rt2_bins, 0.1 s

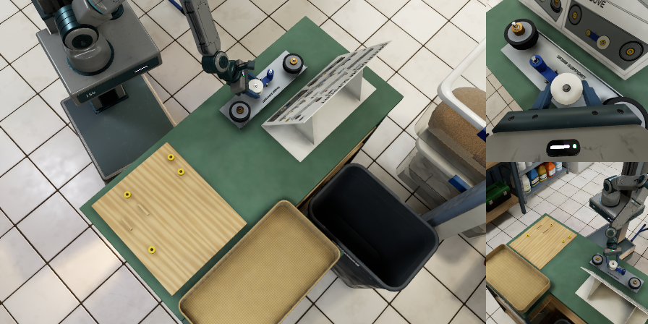R 452 445 41, 31 55 -77, 87 -50 0, 55. Base. Camera 1082 -72 1486, -27 21 -94, 53 84 4

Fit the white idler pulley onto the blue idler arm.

0 128 128 128 128 128 128 92 128 128 128
